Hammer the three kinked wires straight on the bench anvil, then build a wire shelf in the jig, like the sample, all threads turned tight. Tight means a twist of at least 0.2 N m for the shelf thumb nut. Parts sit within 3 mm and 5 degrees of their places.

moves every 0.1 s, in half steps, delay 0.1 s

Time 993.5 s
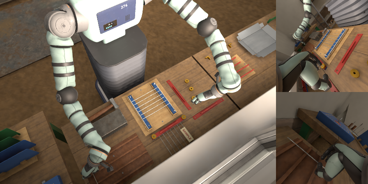C565 R441747254509598485415500448005t515527590i515552591m505537562e416691335 L577726342500600500594500533019t514483591i514439592m505464562e579666414

R498512504499500499500
R499510501
hold
Rt500500501
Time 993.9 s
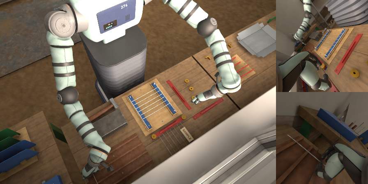C565 R441749254509598484415500448005t515527589i515552591m505537562e417691335 L577726342500600500594500533019t514483591i514439592m505464562e579666414

hold
Rt500499502
Rt500501501i500498501
Rt500503501i500496501
hold
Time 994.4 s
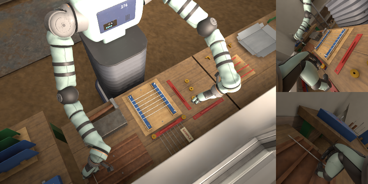C565 R441749254509598484415500448004t514528590i515552591m505537562e417691335 L577726342500600500594500533019t514483591i514439592m505464562e579666414

Rt500503501i500495501
Ri500495500
Rt500503500i500495500
Ri501495500
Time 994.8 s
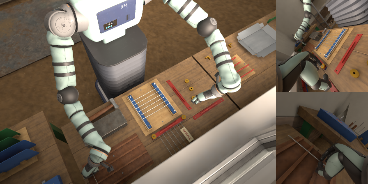C565 R441749254509598484415500448000t515531590i516546591m505537562e417691335 L577726342500600500594500533019t514483591i514439592m505464562e579666414

Rt500503501
Rt500503501
Rt500502499i500497498
Rt502509494i502491493m500500498
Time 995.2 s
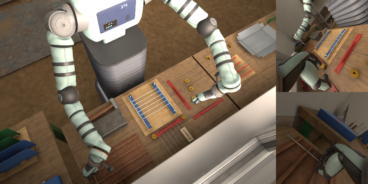C565 R441749254509598484415500448000t515532590i516543592m505537562e417691335 L577726342500600500594500533019t514483591i514439592m505464562e579666414

Rt503515490i504485488m500500497
Rt503517488i504484487
Rt503518489m500500497
hold
Rm500500497
